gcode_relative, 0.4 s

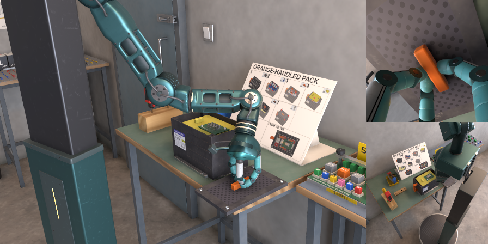R 217 -391 32, 0 0 -100, 97 24 0, 7, tips 0 -6 150, 20 12 151, -5 3 151. Base. Camera -684 -940 630, 71 61 -35, 63 -77 -7

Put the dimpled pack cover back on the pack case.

G91 G1 X-0.8 Y-3.2 Z70.6 A-0.1 B0.1 C1.5 S18.9
M100 (thumb) 0.0 2.9 -2.9
M100 (index) -4.0 -2.0 -3.9
M100 (middle) 3.9 -2.0 -4.9
